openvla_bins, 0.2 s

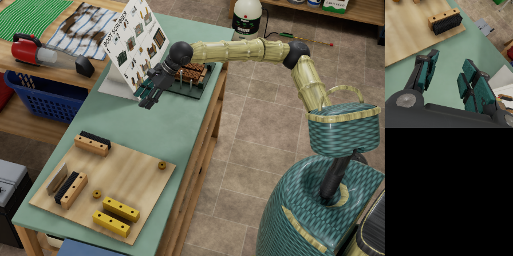R -183 -110 1766, -62 68 40, -38 -70 60, 47. Camera 1417, 5 -66 -75

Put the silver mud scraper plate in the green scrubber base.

102 150 112 135 122 109 108
